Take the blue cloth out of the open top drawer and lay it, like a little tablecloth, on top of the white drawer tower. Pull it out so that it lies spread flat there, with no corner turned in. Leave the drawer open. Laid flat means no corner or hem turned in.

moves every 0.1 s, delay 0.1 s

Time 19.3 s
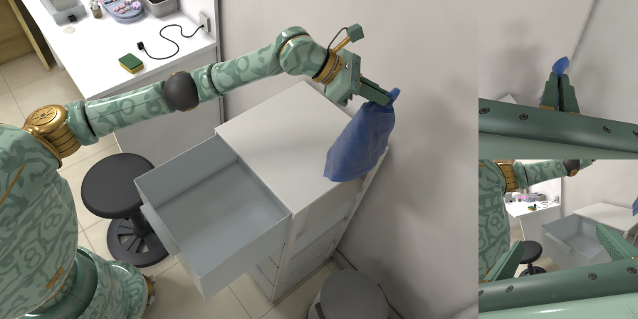C553 R444670289507508599597478495110e377698221 L579629386590539479477500403004e469645410

hold
hold
hold
hold
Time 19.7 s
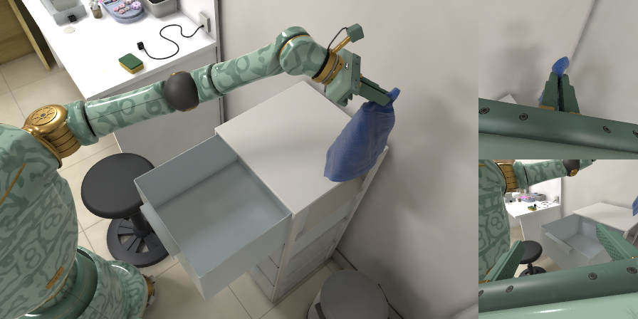C553 R444670289507508599597478495110e377698221 L579629386590539479477500403004e469645410

hold
hold
hold
hold
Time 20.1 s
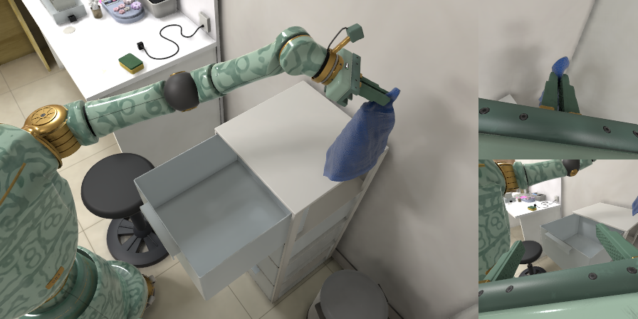C553 R444670289507508599597478495110e377698221 L579629386590539479477500403004e469645410

hold
hold
hold
hold
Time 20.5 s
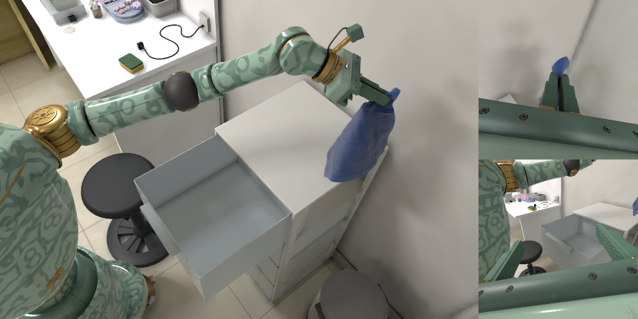C553 R444670289507508599597478495110e377698221 L579629386590539479477500403004e469645410

hold
hold
hold
hold
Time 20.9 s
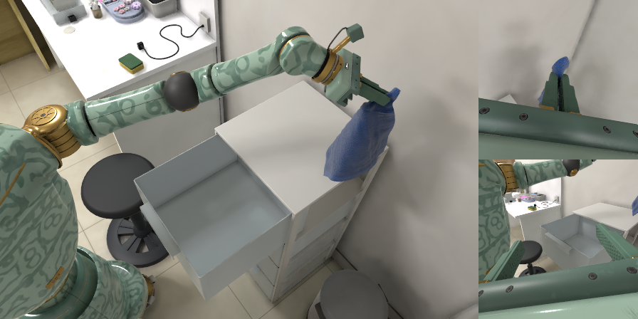C553 R444670289507508599597478495110e377698221 L579629386590539479477500403004e469645410

hold
hold
hold
hold
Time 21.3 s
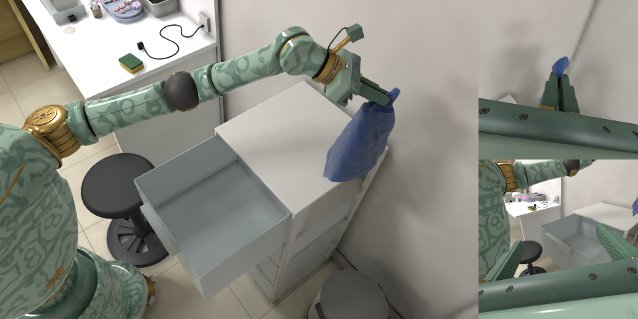C553 R444670289507508599597478495110e377698221 L579629386590539479477500403004e469645410

hold
hold
hold
hold
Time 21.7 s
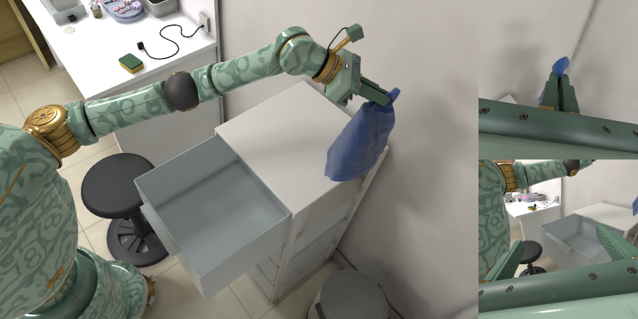C553 R444670289507508599597478495110e377698221 L579629386590539479477500403004e469645410

hold
hold
hold
hold
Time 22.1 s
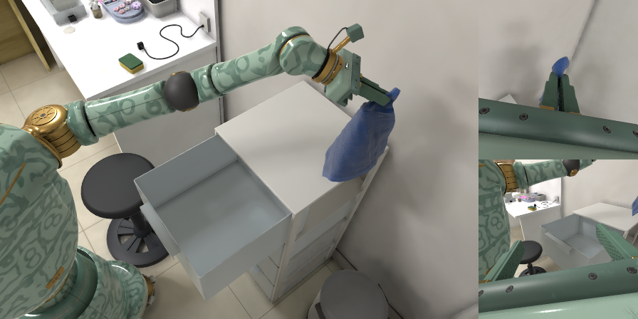C553 R444670289507508599597478495110e377698221 L579629386590539479477500403004e469645410

hold
hold
hold
hold
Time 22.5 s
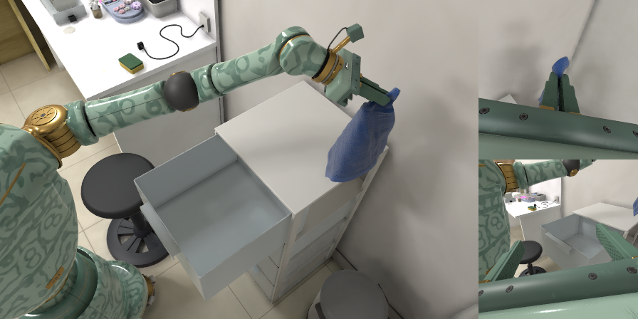C553 R444670289507508599597478495110e377698221 L579629386590539479477500403004e469645410

hold
hold
hold
hold
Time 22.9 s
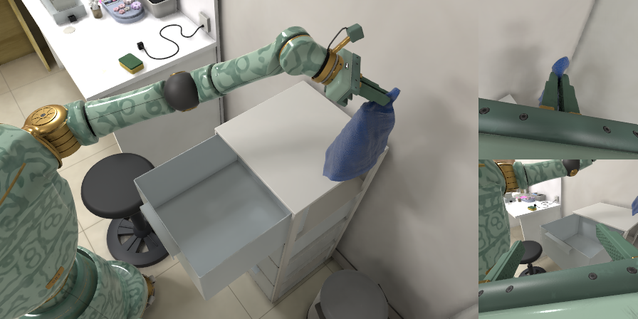C553 R444670289507508599597478495110e377698221 L579629386590539479477500403004e469645410

hold
hold
hold
hold
hold
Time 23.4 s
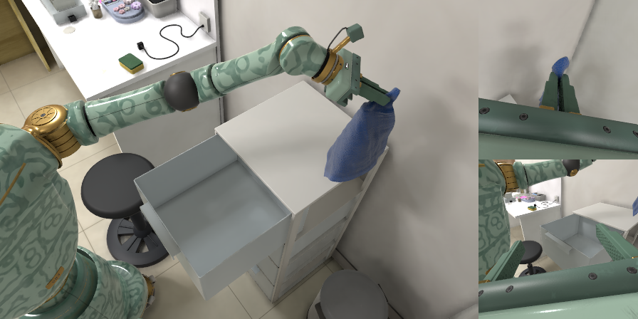C553 R444670289507508599597478495110e377698221 L579629386590539479477500403004e469645410

hold
L499499499500503499500
L498499499499506497500
L497500499498509496500
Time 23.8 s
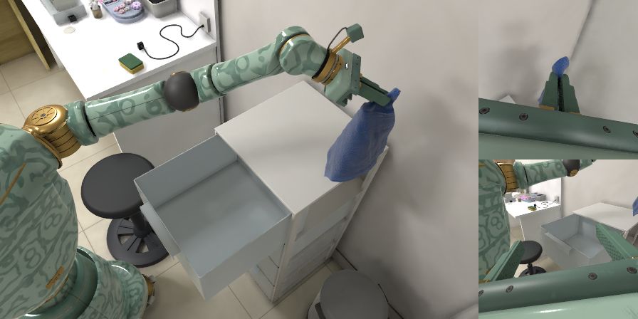C553 R444670289507508599597478495110e377698221 L579629385589538475473500404004e469646411

L496500499498511496500
L495498499498512495500
L495498499498512495500
L496499499499509496500
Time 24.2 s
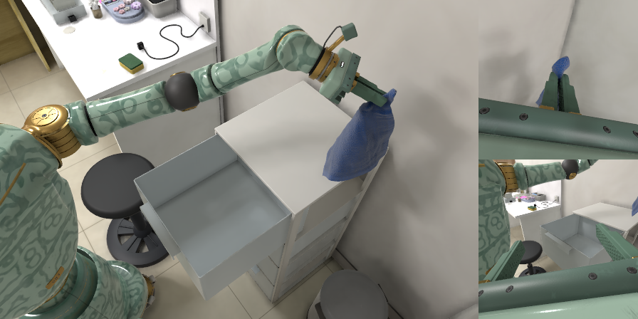C553 R444670289507508599597478495110e377698221 L577629385586531460458500409004e468650415

L497500499499506498500
L498499499
L499499500500502500500
hold
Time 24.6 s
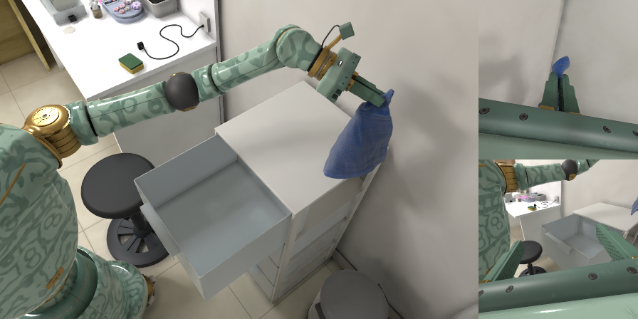C553 R444670289507508599597478495110e377698221 L577629385584529455453500412004e468650415

hold
hold
hold
hold
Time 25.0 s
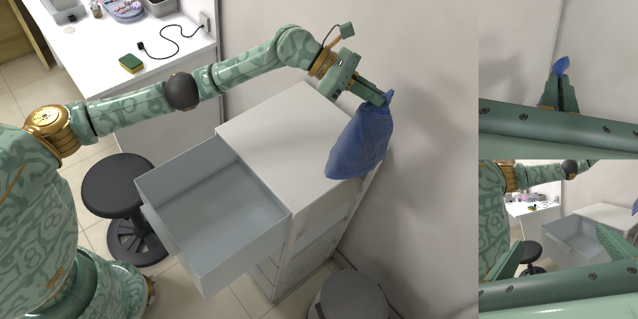C553 R444670289507508599597478495110e377698221 L577629385584529455452500412004e468650415

hold
hold
hold
hold
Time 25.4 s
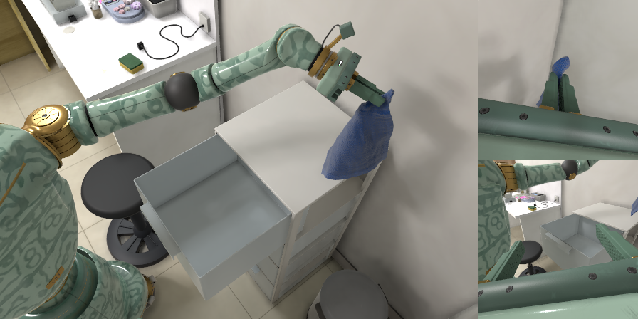C553 R444670289507508599597478495110e377698221 L577629385584529455453500412004e468650415

hold
hold
hold
hold
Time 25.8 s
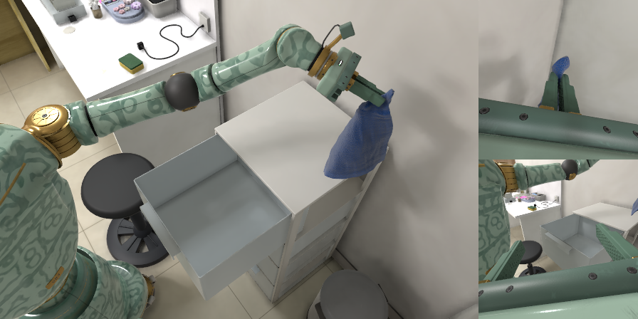C553 R444670289507508599597478495110e377698221 L577629385584529455453500412004e468650415

hold
hold
hold
hold
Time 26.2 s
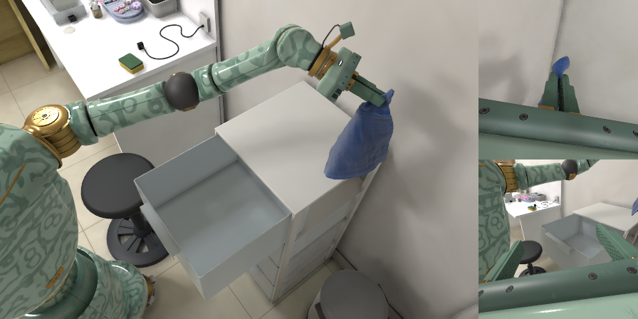C553 R444670289507508599597478495110e377698221 L577629385584529455453500412004e468650415

hold
hold
hold
hold
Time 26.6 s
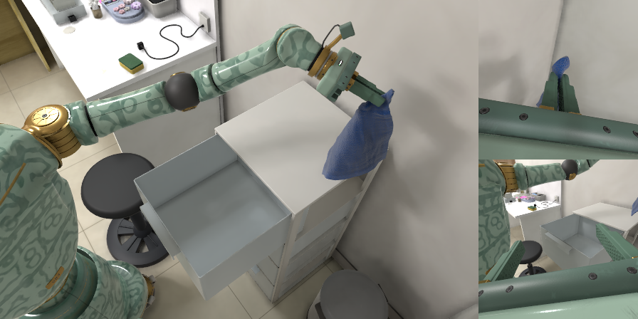C553 R444670289507508599597478495110e377698221 L577629385584529455453500412004e468650415

hold
hold
hold
hold
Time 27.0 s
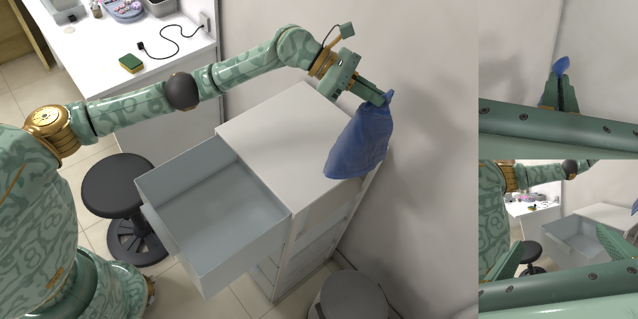C553 R444670289507508599597478495110e377698221 L577629385584529455453500412004e468650415

hold
hold
hold
hold
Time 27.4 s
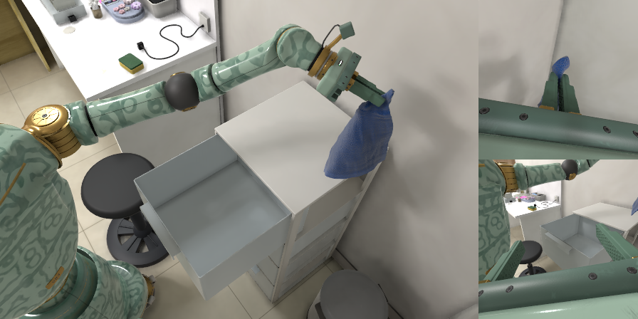C553 R444670289507508599597478495110e377698221 L577629385584529455453500412004e468650415

hold
hold
hold
hold
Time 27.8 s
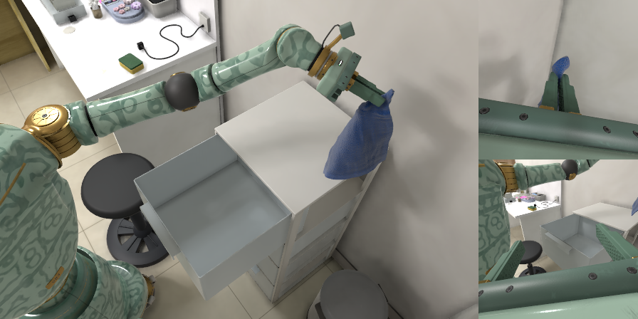C553 R444670289507508599597478495110e377698221 L577629385584529455453500412004e468650415

hold
hold
hold
hold
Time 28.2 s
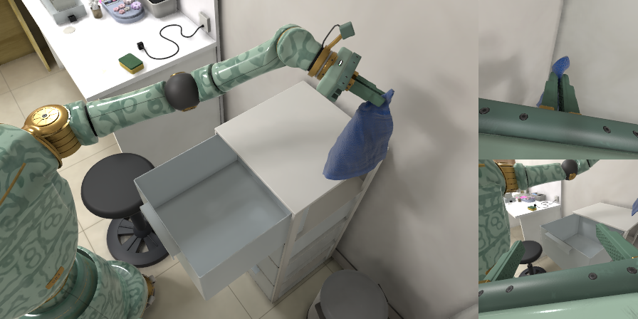C553 R444670289507508599597478495110e377698221 L577629385584529455453500412004e468650415

L497506508501499503500
L494513517503498506500
L492517524504498508500
L491520528505497510500
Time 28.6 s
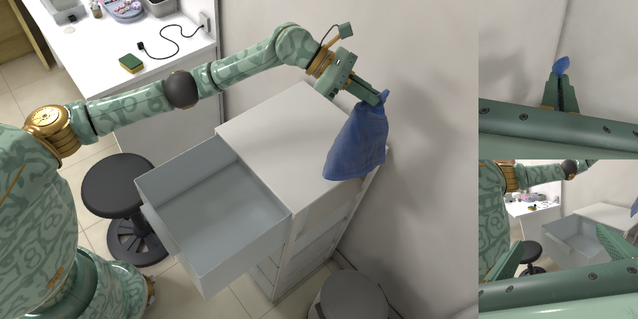C553 R444670289507508599597478495110e377698221 L575634391583537458455500411004e467650419

L490522529505496510500
L489523527504496508500
L487525528502496506500
L486526529501497503500
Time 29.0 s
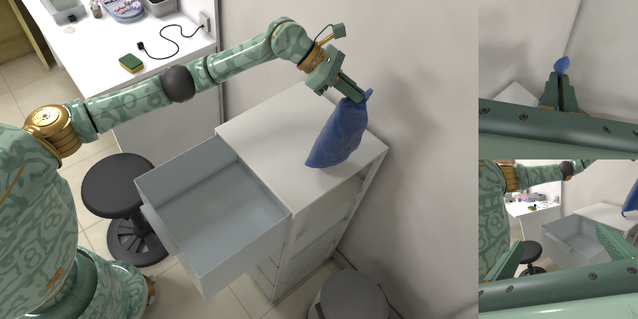C553 R444670289507508599597478495110e377698221 L571645403580549466461500408004e463653427

L486527528501497502500
L486527528501496502500
L485527527501496502500
L485527527500496502500
